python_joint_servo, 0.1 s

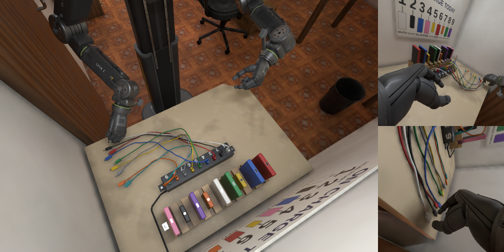R joints -35 24 -4 114 -38 -67 36, 267 -410 33, -19 -63 -75, 95 -30 1, 9, tips 12 24 104, 13 54 105, 5 37 63, -9 34 56, -18 33 50. L joints 6 25 -18 106 79 -67 8, 403 52 184, -43 -71 -56, -86 50 3, 12, tips 13 -22 105, 12 -56 105, 5 -36 62, -8 -34 56, -18 -33 50. Torso joints 935. Base. Camera 671 -340 759, -35 25 -90, 57 82 1
right.servo_j([-0.608, 0.419, -0.068, 1.992, -0.670, -1.176, 0.621])
right.gripper.move(0.009)
right.move_thumb(0.012, 0.024, 0.104)
right.move_index(0.013, 0.054, 0.105)
right.move_middle(0.005, 0.037, 0.063)
right.move_ring(-0.009, 0.034, 0.056)
right.move_little(-0.018, 0.033, 0.050)
left.servo_j([0.098, 0.439, -0.308, 1.849, 1.379, -1.168, 0.143])
left.gripper.move(0.012)
left.move_thumb(0.013, -0.022, 0.105)
left.move_index(0.012, -0.056, 0.105)
left.move_middle(0.005, -0.036, 0.062)
left.move_ring(-0.008, -0.034, 0.056)
left.move_little(-0.018, -0.033, 0.050)
torso.move(0.935)
base.move(0.000, 0.000, 0.000)

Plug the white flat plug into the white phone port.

right.servo_j([-0.603, 0.413, -0.065, 1.973, -0.674, -1.168, 0.617])
right.move_thumb(0.013, 0.024, 0.104)
right.move_index(0.012, 0.055, 0.105)
left.servo_j([0.198, 0.312, -0.442, 1.743, 1.351, -1.181, 0.093])
left.move_index(0.012, -0.057, 0.105)
left.move_middle(0.005, -0.036, 0.063)
left.move_ring(-0.009, -0.034, 0.055)
